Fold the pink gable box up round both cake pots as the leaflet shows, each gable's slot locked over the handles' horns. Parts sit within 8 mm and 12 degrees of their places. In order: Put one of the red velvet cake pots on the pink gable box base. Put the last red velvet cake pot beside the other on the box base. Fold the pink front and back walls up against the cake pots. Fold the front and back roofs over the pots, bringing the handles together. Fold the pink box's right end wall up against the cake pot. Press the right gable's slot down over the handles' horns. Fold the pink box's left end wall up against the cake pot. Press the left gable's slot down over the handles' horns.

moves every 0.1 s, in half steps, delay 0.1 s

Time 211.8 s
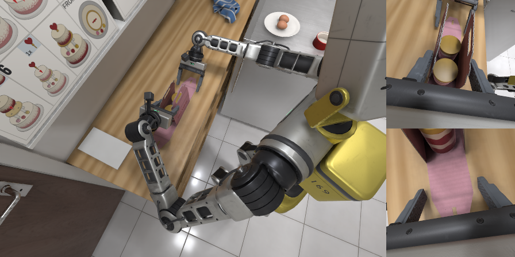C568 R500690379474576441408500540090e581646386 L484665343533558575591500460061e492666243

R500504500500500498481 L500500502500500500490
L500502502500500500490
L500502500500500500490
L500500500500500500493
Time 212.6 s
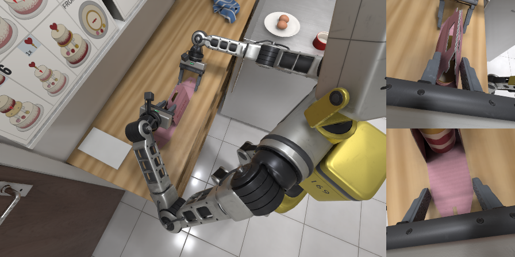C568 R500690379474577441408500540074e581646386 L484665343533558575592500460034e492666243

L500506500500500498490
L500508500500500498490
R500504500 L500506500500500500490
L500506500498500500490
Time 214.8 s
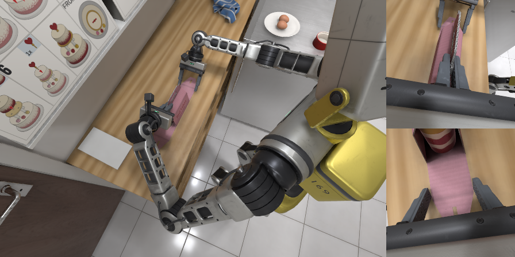C568 R500690379474577441408500540074e581645385 L484666343533557575592500460004e493666242

hold
hold
R500500500
R500496500 L500510502
R500484498 L500516500
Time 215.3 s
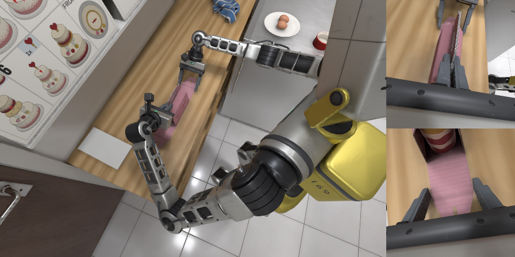C568 R500690379474577441408500540074e581645385 L483666343533557575591500460004e493666243

R499470496 L502522500500500500505
R496460489 L502526500
R491456484 L502530500496500499497
R487458475 L502534500
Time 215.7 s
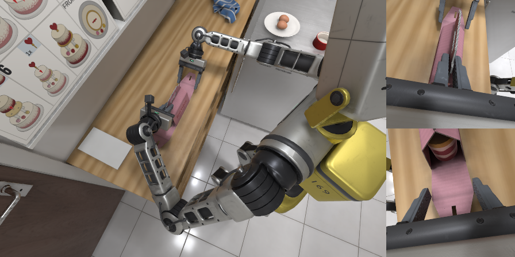C568 R499683377474577442409500540074e582644387 L483667343533556576592501460008e494667242

R485462468 L502532500496500501504
R484468463 L500520500
R484478463 L502514500498500500497
R488486473
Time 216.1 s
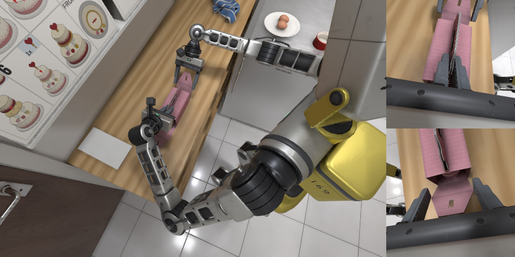C568 R496675371474577442409500541075e580643387 L483672343533557575592501460005e495667241

R492492482 L500508500498500500506
R496496491 L500506500
hold
L502506500498500500497
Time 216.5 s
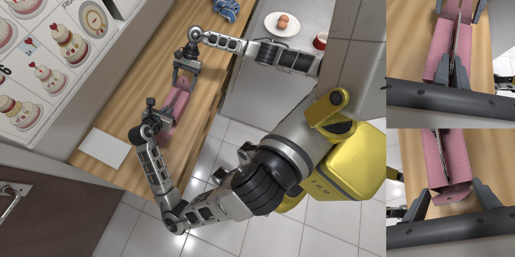C568 R494674367474577441409500541074e579642385 L483672343533557575592500460008e495668241

hold
L500506500498500500506
hold
hold
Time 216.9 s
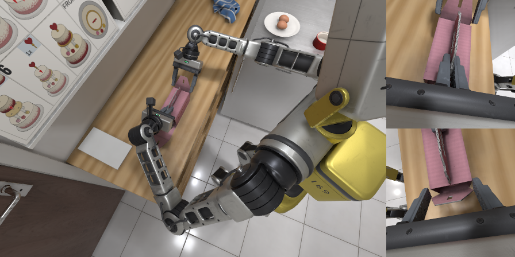C568 R494674367474577441409500540074e579642385 L483672343533557575592500460008e495668241

L502504500500500502497
hold
L500504500498500500506
hold
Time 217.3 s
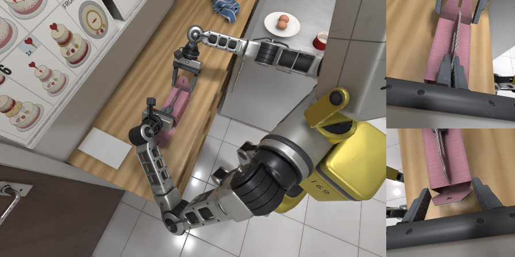C568 R494674367474577441409500540074e579642385 L484672343533557575592500460003e495668241

hold
R500500502500500502516 L500506500500500500497
hold
R500502500500500500500
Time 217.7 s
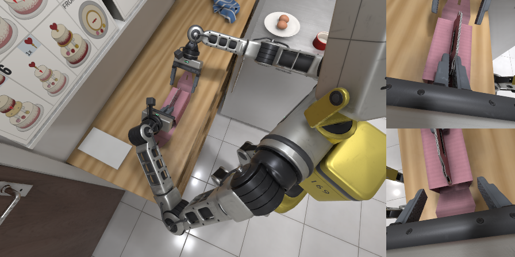C568 R494674367473576441409500541090e579642386 L483672343533557575592500460003e495668241

L502504500498500500504
hold
R503504507
R507508514 L500504500
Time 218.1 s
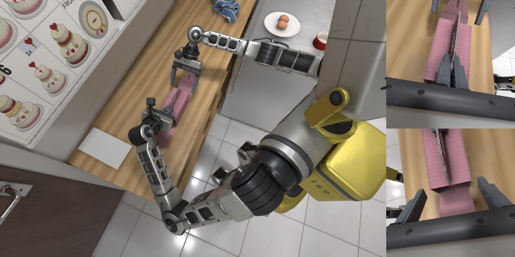C568 R494674367474576441409500540090e579643385 L484672343533557575592500460004e495668241

R514520530
R522530548
R526536559
R527538563
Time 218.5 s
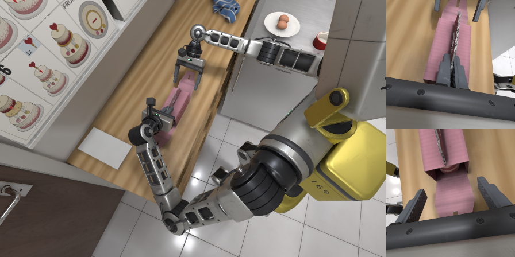C568 R498679375474576441409500541090e581643387 L484672343533557575592500460004e495668241

R524536555
R520530546
R514520530
R506512518
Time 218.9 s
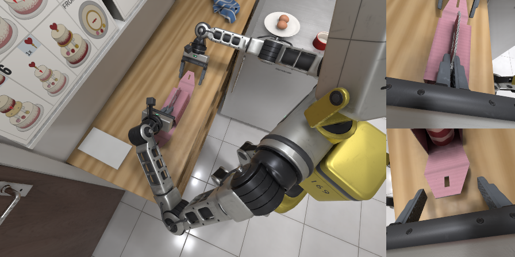C568 R503686386474576441409500541090e583643389 L484672343533557575592500460004e495667241

R504508509
hold
hold
R498500500500500500460
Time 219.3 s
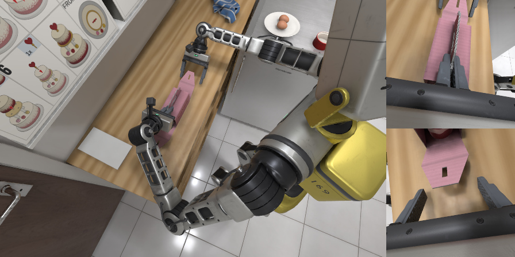C568 R504687388474576441409500540090e583643389 L484672343533557575592500460004e495667241

R498500500500500500460
R500500500500500500460
R500500500500500500466
hold
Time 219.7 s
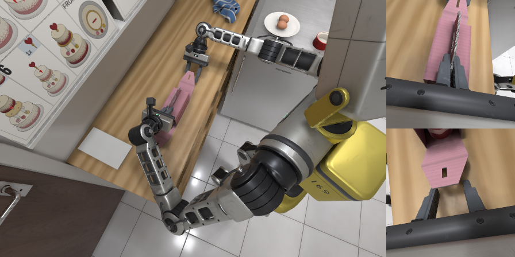C568 R504687388474576441409500540028e583643389 L484672343533557575592500460004e495667241

hold
hold
R500494502
R500486502498500500500
R502472502
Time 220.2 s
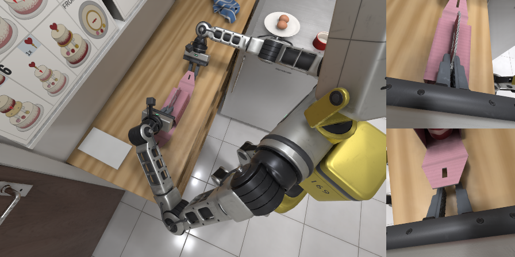C568 R504686388474576441409500540018e583642389 L484672343533557575592500460004e495668241

R502458502496500501500
R495448493491500504500
R489448477487500505500
R482452461484500507500
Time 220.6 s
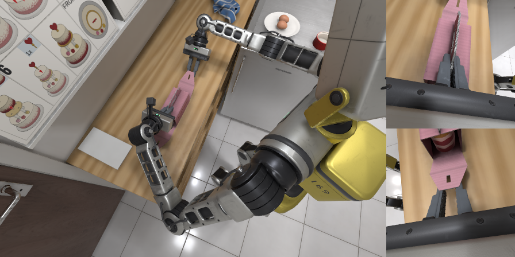C568 R503677387472573437409500541018e583640390 L484672343533557575592500460004e495667241

R478458452482500508500
R476466445482500508500
R474474443484500509500
R475484447486500507500e488520479
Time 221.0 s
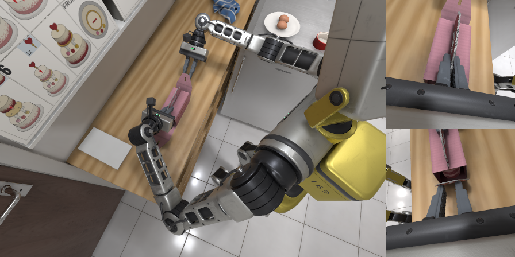C568 R498668376468562428409500540018e583641389 L484672343533557575592500460004e495668241

R480492454491500504500
R484496463
R488500473
R490504479
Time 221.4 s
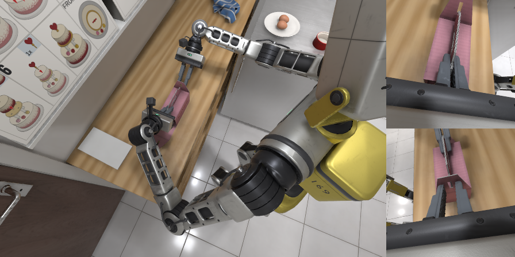C568 R494666367467557425409500540018e580645385 L484672343533557575592500460004e495667241

R491506484
R492506488
R494506490
R495506493
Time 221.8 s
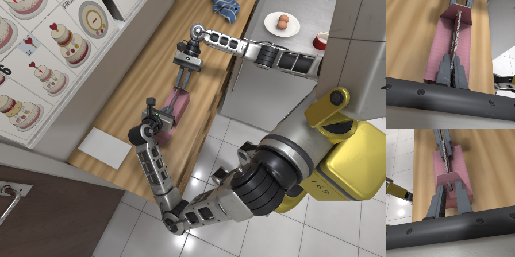C568 R493667363467557425409500540018e579646384 L484672343533557575592500460004e495667241

R497504493
hold
hold
L500500500500500500500
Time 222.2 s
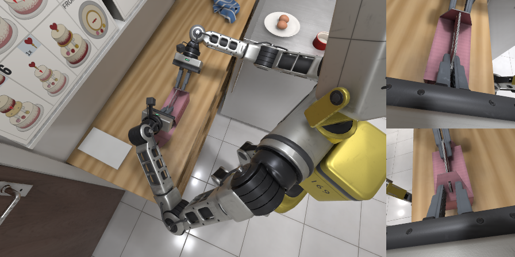C568 R492668362467557425409500541018e579646384 L484672343533557575592500460004e495667241

hold
hold
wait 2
L500500500500500500505
hold
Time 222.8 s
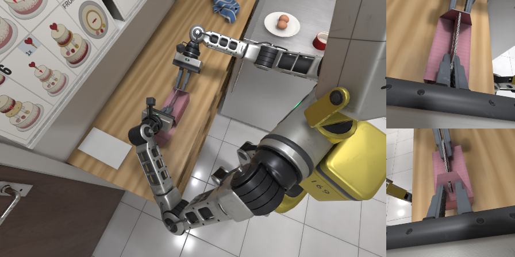C568 R492668362467557425409500540018e579646384 L484672343533557575592500460004e495667241

hold
L498498498
L496494491
L490486479
L484482463
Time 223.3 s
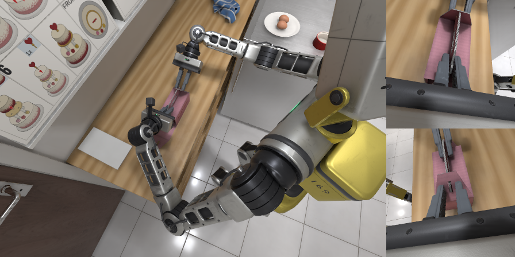C568 R492668362467557425409500540018e579646384 L483671342533557575592500460008e495667241

L477482448
L473496438500500500519
L473524438
R500502500 L474550445498500500540
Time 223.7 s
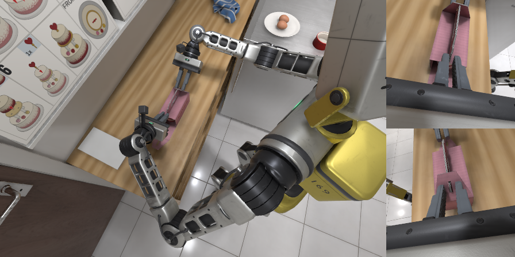C568 R492668362467557425409500540018e579646383 L479669331533557575592500460008e495664232

L477564450498500500540e531510472
L483562459500500500540
L488544473500500500540
L493524486500500502540
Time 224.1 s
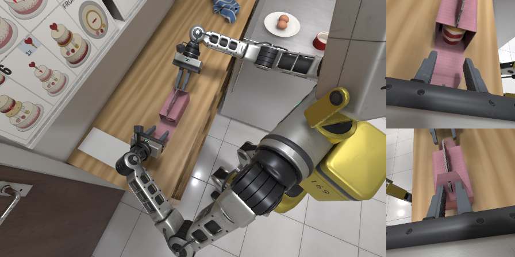C568 R492668362467557425409500540018e579646384 L474681320533557575592500460048e502665225

L497510495500500502516
hold
L500500500
hold
L500502500
L502506502
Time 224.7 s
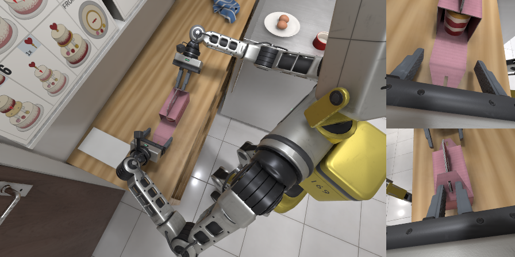C568 R492668362467557425409500540018e579646384 L473684318533557575592500460090e503665224

L503512505
L503518507500502498500
L503520507
L503518505
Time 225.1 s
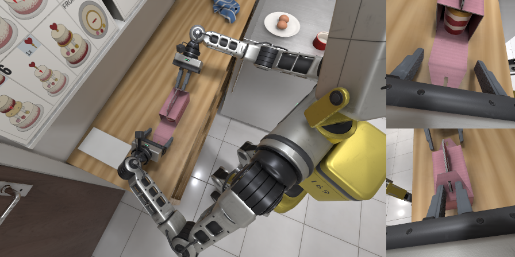C568 R492668362467557425409500540018e579646384 L473686319533557575591500459090e503666225

L502514502
L500510500
hold
hold
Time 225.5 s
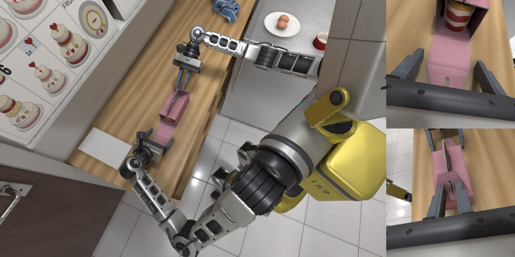C568 R492668362467557425409500540018e579646384 L474689320534557575591500459090e504667226

L500502500498500500481
hold
hold
hold
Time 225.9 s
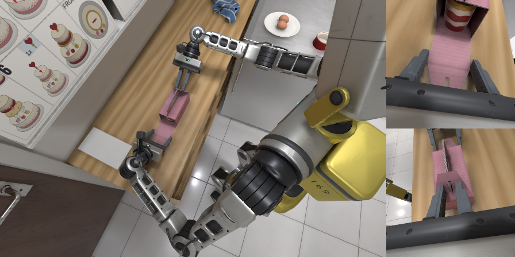C568 R492668362467557425409500540018e579646384 L473689320533557575591500459074e504667226

hold
L500500500
L500494500
L502482502
L503470505
L506462512
L509456516
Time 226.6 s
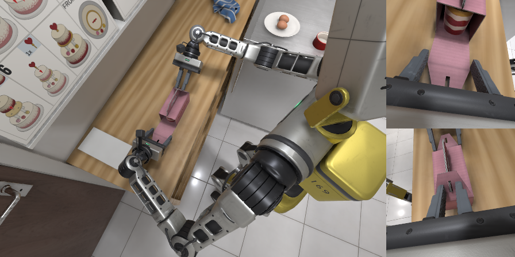C568 R492668362467557425409500540018e579646384 L474686320534558574591499459074e502666226

L511456525502500500500
L513460532
L516468537
L516476537
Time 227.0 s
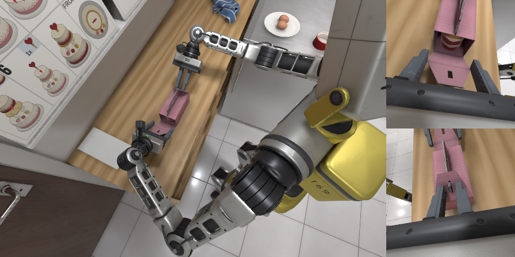C568 R492668362467557425409500540018e579646384 L476677325533558575592499460075e499664228

L512486527e495508523
L508492518
L504496509
hold
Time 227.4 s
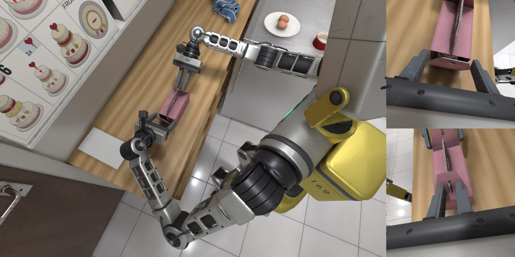C568 R492668362467557425409500540018e579646384 L479673331533558575592499460074e497665233

hold
L502500500500500500516
hold
hold
